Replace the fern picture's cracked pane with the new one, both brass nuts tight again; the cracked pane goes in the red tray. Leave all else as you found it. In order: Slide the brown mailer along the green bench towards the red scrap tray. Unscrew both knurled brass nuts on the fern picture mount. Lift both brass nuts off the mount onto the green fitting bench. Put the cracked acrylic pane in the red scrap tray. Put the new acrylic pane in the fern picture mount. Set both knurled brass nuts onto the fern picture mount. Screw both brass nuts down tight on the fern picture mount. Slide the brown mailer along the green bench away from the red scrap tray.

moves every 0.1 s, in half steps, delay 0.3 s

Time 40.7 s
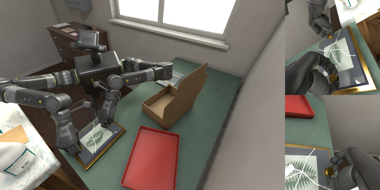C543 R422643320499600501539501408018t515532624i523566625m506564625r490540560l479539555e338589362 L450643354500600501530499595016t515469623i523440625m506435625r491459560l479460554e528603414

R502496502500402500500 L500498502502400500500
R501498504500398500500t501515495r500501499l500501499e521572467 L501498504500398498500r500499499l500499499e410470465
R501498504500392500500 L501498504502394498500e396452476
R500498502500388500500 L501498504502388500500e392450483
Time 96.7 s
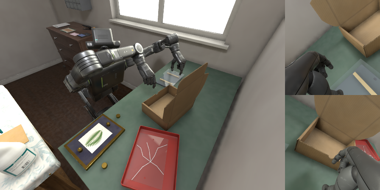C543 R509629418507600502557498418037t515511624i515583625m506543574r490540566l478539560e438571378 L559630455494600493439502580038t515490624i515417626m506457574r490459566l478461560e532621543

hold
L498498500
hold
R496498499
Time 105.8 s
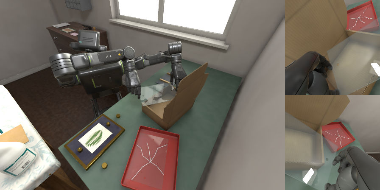C543 R489626391507600499523498403031t510516624i513580625m506544572r490541565l479539558e410572378 L544625405493600496472502596033t510486624i513419626m506457572r490459564l479460558e551620495

R497498495500496498500 L478496495500500500500
R488498484500492498500 L467498489500496500500
R476500468500488498500 L452498480500492500500
R468500458500486498500 L441500474500490500500
R459500446502482498500 L430500471500486500500
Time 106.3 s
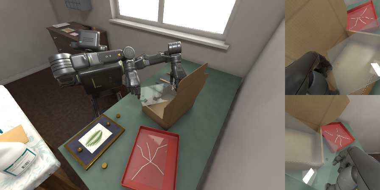C543 R489626390507600499523498403031t510516624i513580625m506544572r490541565l479539558e409572377 L543625404493600496471502596033t510486624i513419626m506457572r490459564l479460558e551620495

R451502437502478498500 L421502467500484500500
R445502428500476498500e412524446 L411502461498482500500
R440504423500474498500e405526452 L404504456498480500500
R437502422500474498500 L398504455500478500500
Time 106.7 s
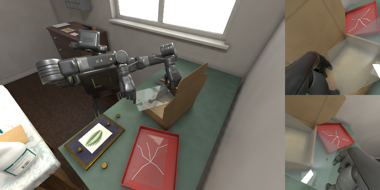C543 R481626380507600500532498405031t510515624i513580625m506544572r490541565l479539558e400574370 L534626400494600495462502593033t510486624i513419626m506457572r490459564l479460558e552617490

R433504421500472498500 L393506454500478500500e490438392
R427508422500474500500 L387508452500480500500e481436381
R424512425500476500500 L383510453498480500500e470436376
R419512432500478498500 L381512455498482500500e458442368
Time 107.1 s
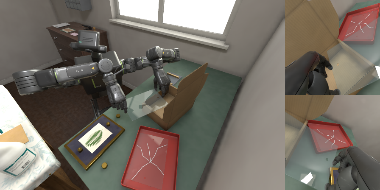C543 R469628364508600501546498411031t510515624i513580625m506544572r490541565l479539558e381579359 L518627392495600494448502586033t510486624i513419626m506457572r490459564l479460558e554610476

R418514438500478498500 L382514457498484500500e444442371
R415514443500480498500 L380514457498486502500
R415516443500480498500 L378514458498486502500e415442380
R415516443500480498500 L379514455500486502500e402436391
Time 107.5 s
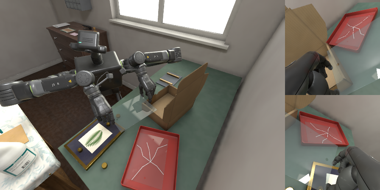C543 R454630349507600503558498419031t510515624i513580625m506544572r490541565l479539558e360589354 L498630383496600493437503577033t510486624i513419626m506457572r490459564l479460558e549598453

R418516445500480500500 L381514455500486500500e389430406
R418516445500482500500 L381514455498486500500e380438414
R420516446500482500500 L384514457496486501500e381460418
R425514451500482498500 L392512459497486503500e389482425
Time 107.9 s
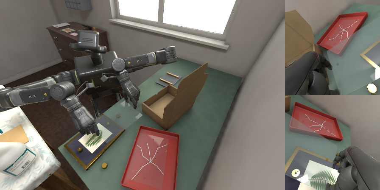C543 R436634336507600503567498426031t510515624i513580625m506544572r490541565l479539558e340599355 L476634375497600494428502570033t510486624i513418626m506457572r490459564l479460558e534587431

R435512457500484498500 L401514463498488502500e399496435
R449514466500486500500 L421516469498492502500e415502449
R464516477500490500500 L439516475498494500500
R482520492 L462518484
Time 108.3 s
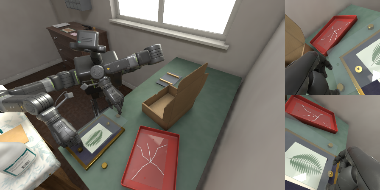C543 R420638324507600504575498434031t510515624i513580625m506544572r490541565l479539558e326607360 L456637367498600493422503562033t510486624i513419626m506457572r490459564l479460558e512578416

R497522503500496500500 L480520492
R506514509 L493514495
R508504510
hold
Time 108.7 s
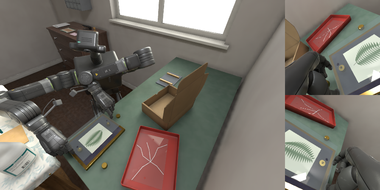C543 R413641318507600505578498437031t510515624i513580625m506544572r490541565l479539558e321611363 L446641364499600493419503558033t510486624i513419626m506457572r490459564l479460558e500579408

hold
R507500513 L498498498498502502500
R509504514500500498500 L500502500
R509508514 L500506500498504502500
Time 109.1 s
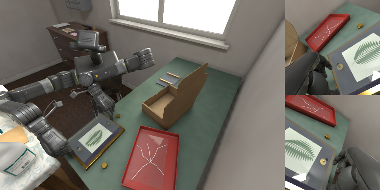C543 R413643318506600505578498438031t510515624i513580625m506544572r490541565l479539558e321612363 L446643363498600493419503558033t510486624i513419626m506457572r490459564l479460558e499580407

R509508514500500500500 L500506498
R507510513 L497506497
R508510510 L495508497
R508510510 L495508497
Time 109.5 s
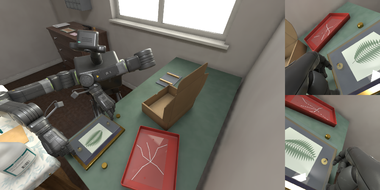C543 R413644319507600504578497437031t510515624i513580625m506544572r490541565l479539558e320612363 L447644364498600493419502559033t511486624i513419626m506457572r490459564l479460558e500580407

R508508510 L495508497
hold
R507500511
hold
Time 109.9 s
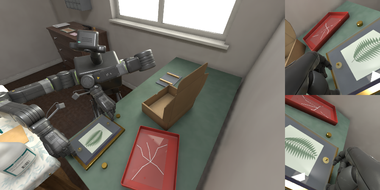C543 R413647319506600504577498437031t510515624i513580625m506544572r490541565l479539558e320613363 L447646364498600493419502559033t510486624i513419626m506457572r490459564l479460558e500581406

hold
R503498505 L498498502
R500498500 L504498507
R495496495 L507496513
R492494494 L509492514
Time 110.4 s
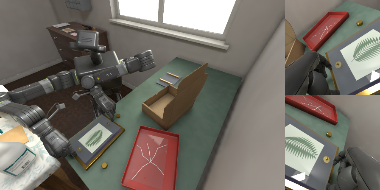C543 R413647319506600504577498437031t510515624i513580625m506544572r490541565l479539558e320613363 L447647364498600493419502559033t511486624i513419626m506457572r490459564l479460558e500582406

R492480494 L509480512
R495464497t501498500i500501500m500500502r500500501l500500501 L506466509t501501501i500499500m500500502r500500502l500501501
R500454500t500498500 L503458505
R500458502 L503460503t500501500l500500501
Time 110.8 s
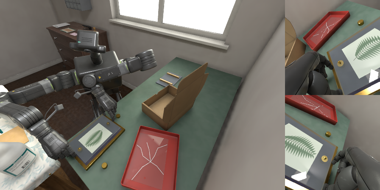C543 R412647318507600505578498437035t515513624i515581626m506544573r490541565l479539558e320614363 L448646366497600492420502560035t514488624i515418626m506457572r490459564l479460558e502581407

R500474502 L503474503l500500501
R500488502
hold
L500498502
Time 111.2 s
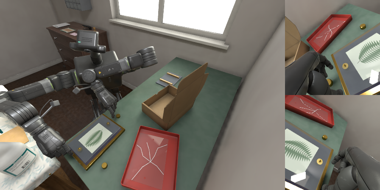C543 R411639317507600505578498437037t515511624i515582626m506544574r490541566l479539559e321612363 L449639366497600492420502560037t515489625i515418626m506457574r490459566l479461559e503579410

hold
hold
hold
R503496505 L503498503
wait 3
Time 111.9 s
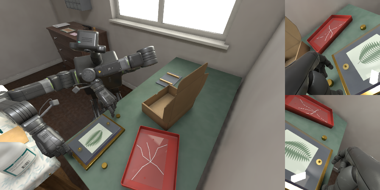C543 R411639317507600505578498437037t515511624i515582626m506544574r490541566l479539559e321611363 L449639366497600492420502560037t515489624i515418626m506457574r490459566l479461560e503578410

R502498502
Re502494500 Lt500502500i501496500m500500504
Lt500509501i503488501m499495523
Lt500517500i505481499m499471543
Lt500519499i506483498m500448543
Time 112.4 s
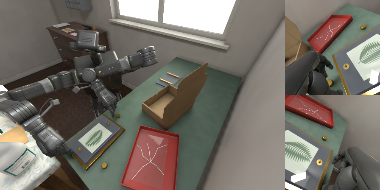C543 R412639317507600505578498437037t515511624i515582626m506544574r490541566l479539559e321611363 L449639366497600492420502560037t515489624i515418626m506457574r490459566l479461560e504578410

Lt500514498i506489498m501446525
hold
Lm501484500
hold
